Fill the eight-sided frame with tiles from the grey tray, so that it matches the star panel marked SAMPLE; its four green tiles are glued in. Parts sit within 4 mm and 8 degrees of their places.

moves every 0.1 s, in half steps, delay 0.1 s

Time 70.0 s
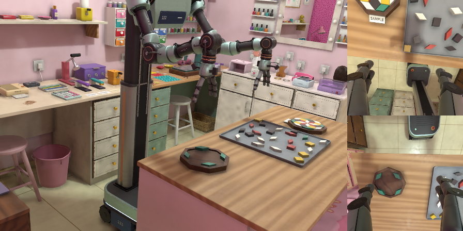C519 R538598597500600500561500579126t500425646i512574647m488574647e479564645 L627606702500600500439500421126t500575645i512426647m488426647e564562749

R499498502 L499498502
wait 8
L496502502t500499500i500501500m500501500
L494524510500502500500t500491500i500509500m500509500
L490548520500506500500t500488500i500512500m500512500
L487574532500510500500t500489500i500511500m500511500
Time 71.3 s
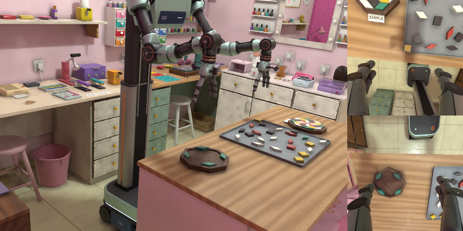C519 R538598597500600500561500579126t500425646i512574647m488574647e479564645 L627609703500600500438500422120t500570646i512432647m488432647e563563749

L486588541498512499500t500492500i500511500m500511500
L483596546498514499500t500493500i500511500m500511500
L483590546500514500500t500494500i500511500m500511500
L485576540500512500500t500494500i500511500m500511500
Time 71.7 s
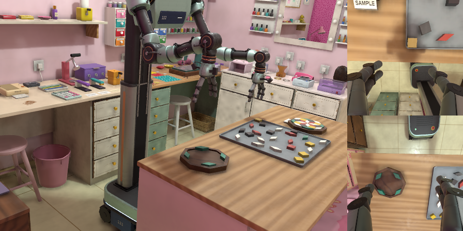C519 R538598597500600500561500579126t500425646i512574647m488574647e479564645 L624628711500600500431500428095t500558646i512446647m488446647e559568757

R497498501 L486560534499510497500t500494500i500511496m500511496
L491534518499506497500t500493500i500511492m500511492
Lt500492499i500513485m500513485
L499498502t500491496i500512487m500512487
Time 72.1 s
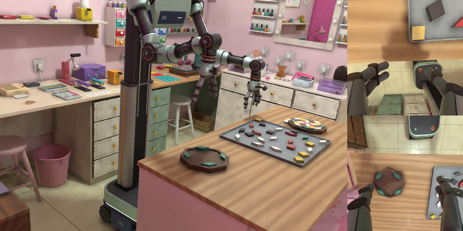C519 R538598597500600500561500579126t500425646i512574647m488574647e479564645 L622639717500600500426500432072t500551646i512461641m488461641e556570762

Lt500491493i500511492m500511492
Lt500491490i500509497m500509497
Lt500487487i500506499m500506499
L496496502t500489490i500504500m500504500
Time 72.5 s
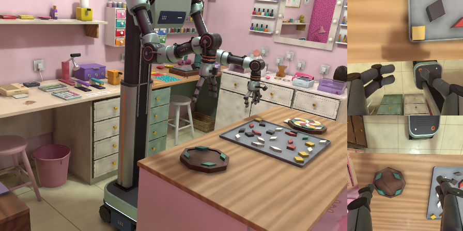C519 R538598597500600500561500579126t500425646i512574647m488574647e479564645 L622639717500600500427500432046t500538637i512474631m488474631e556570762

Lt500492494
Lt500495498
Lt500495500
hold
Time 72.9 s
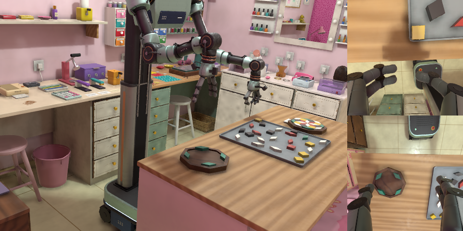C519 R538598597500600500561500579126t500425646i512574647m488574647e479564645 L621639717500600500427500432033t500527629i512477631m488477631e556570762

hold
B503498496
B512493486
B524485472
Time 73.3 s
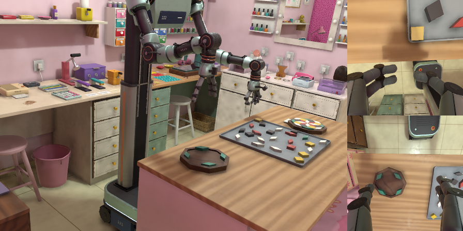C519 R537598596500600500562500578126t500425646i512574647m488574647e479564645 L621639715500600500426500433030t500524629i512477631m488477631e556570761

B535476458
L500500486 B543470448
B548466442
B550465439
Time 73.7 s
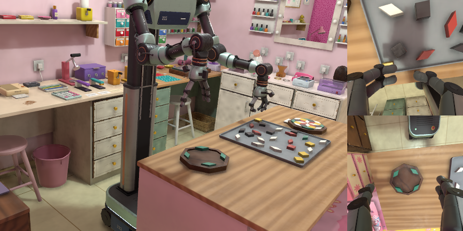C519 R524598571500600500572500570126t500425646i512574647m488574647e473564629 L623639678500600500418500443030t500524629i512477631m488477631e563570736

B545468443
B540472449
B532478460
B520487475
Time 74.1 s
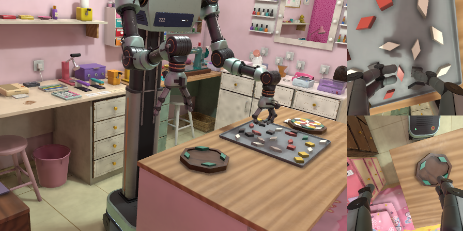C519 R502598542500600500582500557126t500425646i512574647m488574647e461565608 L617639631501600500410501457030t500524629i512477631m488477631e567571698

L502498508499500502500
hold
hold
hold
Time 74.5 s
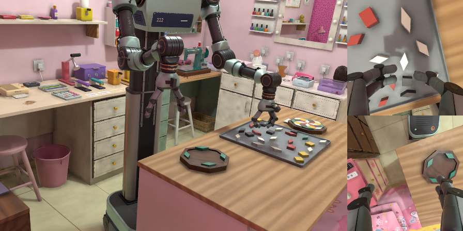C519 R497598538500600500584500555126t500425646i512574647m488574647e457565603 L615639624500600500409500460030t500524629i512477631m488477631e568571688

hold
hold
hold
hold
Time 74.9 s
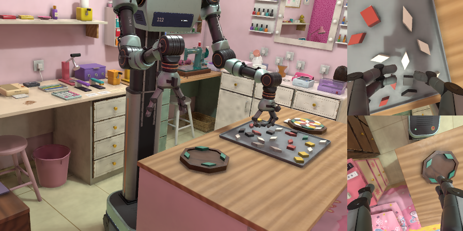C519 R498598538500600500584500555126t500425646i512574647m488574647e457564602 L615639624500600500409500460030t500524629i512477631m488477631e568570688

hold
hold
L500500504
L500518500
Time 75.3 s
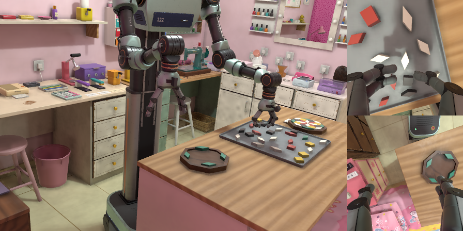C519 R498598538500600500584500555126t500425646i512574647m488574647e457564603 L615639624500600500409500460030t500524629i512477631m488477631e568570688

L499538497
L498556499
L500564500
L499550502
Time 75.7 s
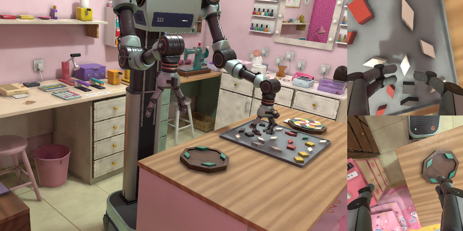C519 R498598538500600500584500555126t500425646i512574647m488574647e457564602 L615648624499600500409500460030t500524629i512477631m488477631e568569686

L498532503
L499512502
hold
hold
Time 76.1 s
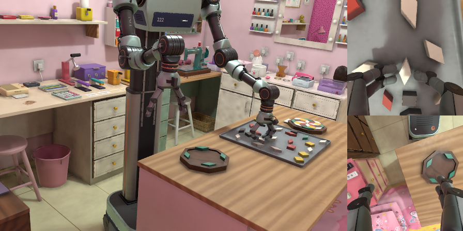C519 R498598538500600500584500555126t500425646i512574647m488574647e457564603 L615654624500600500409500460030t500524629i512477631m488477631e569568683

L498500503500502500500
hold
L499500502
hold
hold
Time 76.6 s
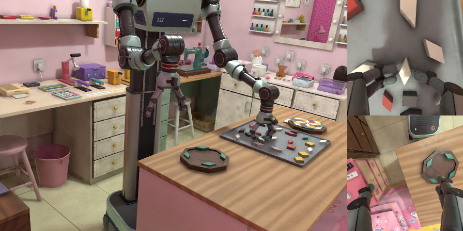C519 R498598538500600500584500555126t500425646i512574647m488574647e457564602 L615655624500600500408500460030t500524629i512477631m488477631e569568683

hold
Lt500496500i500505500m500505500
hold
Li500505500m500505500
Lt500497500i500505500m500505500
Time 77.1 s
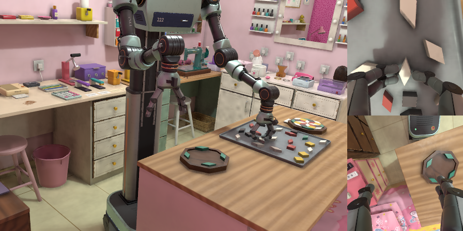C519 R498598538500600500584500555126t500425646i512574647m488574647e457564602 L615655624500600500408500460023t500521629i512481631m488481631e569568683

Lt500497500i500505500m500505500
Lt500497500i500505500m500505500
Lt500499500i500505500m500505500
Lt500498499i500502499m500502499
Lt500495497i500504497m500504497
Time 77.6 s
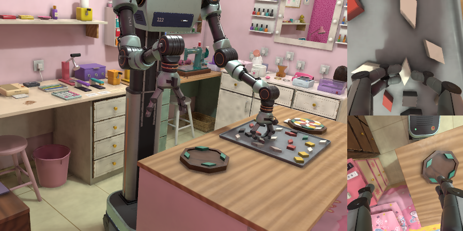C519 R497598538500600500584500555126t500425646i512574647m488574647e457564602 L616655624500600500408500460016t500519630i512486632m488486632e569568683

Lt500492495i500505496m500505496
Lt500493496
Lt500492496i500508496m500508496
hold
L499494502
L499480502
L499458502
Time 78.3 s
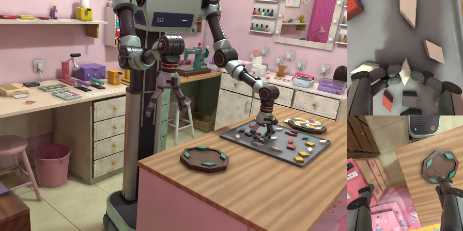C519 R498598538500600500584500555126t500425646i512574647m488574647e457564602 L615655624500600500408500460016t500519629i512485631m488485631e569568683

L487446506500506500500
L468444510500518500500
L447458514500528500500
L437478515500532500500
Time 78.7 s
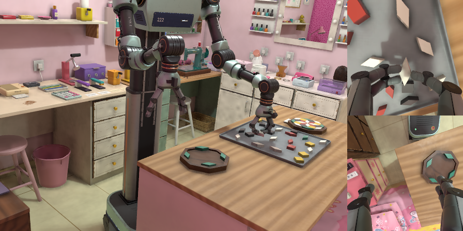C519 R498598538500600500584500555126t500425646i512574647m488574647e457564602 L613645625500600500406500466016t500519629i512485631m488485631e566571688

L434496515500534500500
L433500517500536500500
L434498515500534500500
L431498516502536501500
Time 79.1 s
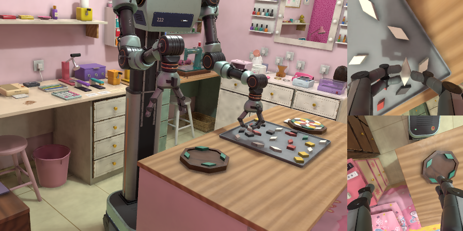C519 R497598538500600500584500555126t500425646i512574647m488574647e457564602 L599643628500600500401500490016t500519629i512485631m488485631e555576694

L438498516502532501500
L447500514500526500500
L466500509500518500500
L485498505
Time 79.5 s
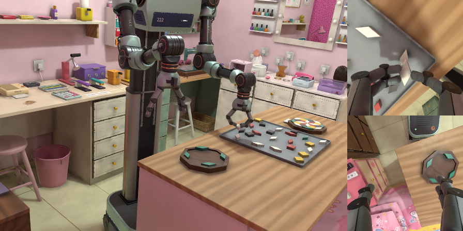C519 R497598538500600500584500555126t500425646i512574647m488574647e457564602 L586642630500600500401500513016t500519629i512485631m488485631e543578697

hold
hold
hold
hold
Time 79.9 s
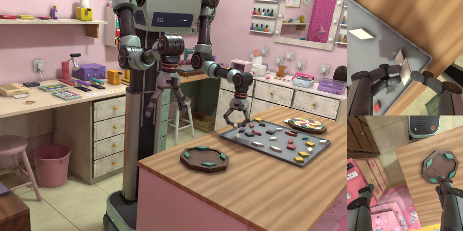C519 R498598538500600500584500555126t500425646i512574647m488574647e457564602 L584643631500600500401500516016t500519629i512485631m488485631e541578698

B500500499
B501498492
B503495480
B504492465
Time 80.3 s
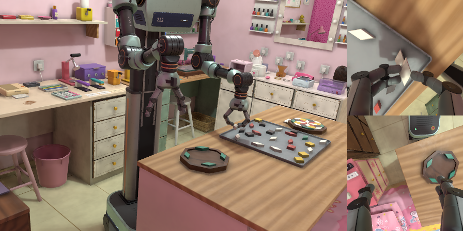C519 R496598538500600500584500554126t500425646i512574647m488574647e457564602 L584642630500600500401500517016t500519629i512485631m488485631e541578697

B506490452
L494498499 B507487441
B508485433
B508484426
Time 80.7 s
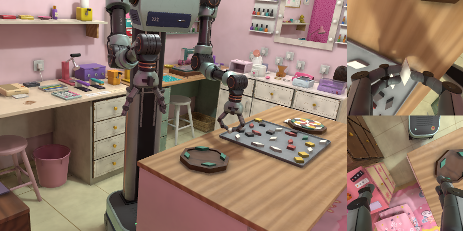C519 R474598533500600500590500543126t500425646i512574647m488574647e443564602 L573643613500600500405500530016t500519629i512485631m488485631e539578685

B508484426
B508483425
B507484432
B507486438
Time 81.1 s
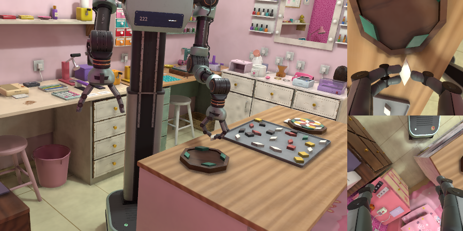C519 R435598532500600500597500522126t500425646i512574647m488574647e420564606 L549643588500600500413500550016t500519629i512485631m488485631e532578666

B506489450
B504492460
B502495475
hold
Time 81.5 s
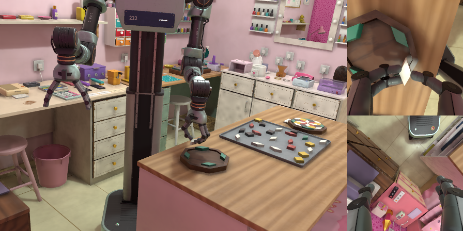C519 R407598536500600500600500507126t500425646i512574647m488574647e404564612 L528643574500600500422500563016t500519629i512485631m488485631e524578654

hold
hold
hold
hold
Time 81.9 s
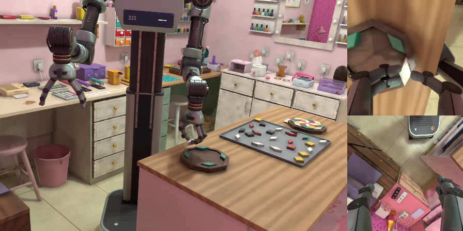C519 R405598537500600500600500505126t500425646i512574647m488574647e403564613 L527643573500600500423500564016t500519629i512485631m488485631e523578653

hold
hold
hold
hold
